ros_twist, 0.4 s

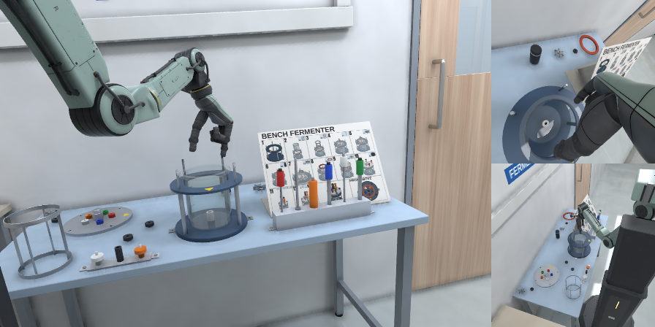R 386 446 250, -29 -17 -94, 84 43 -33, 62, tips 20 1 149, 20 111 150, 8 53 90, -13 49 79. Base. Camera 340 -532 439, 15 96 -24, 98 -18 -8

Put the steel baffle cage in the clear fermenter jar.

twist: {linear: {x: -0.171, y: -0.038, z: -0.017}, angular: {x: 0.08, y: -0.11, z: 0.66}}
gripper: {position: 0.048}
thumb: {thumb_x: 0.000, thumb_y: 0.018, thumb_z: 0.001}
index: {index_x: 0.000, index_y: -0.020, index_z: 0.001}
middle: {middle_x: 0.000, middle_y: 0.000, middle_z: 0.000}
ring: {ring_x: 0.000, ring_y: 0.000, ring_z: 0.000}
cmd_vel: {linear: {x: 0.000, y: 0.000}, angular: {z: 0.000}}
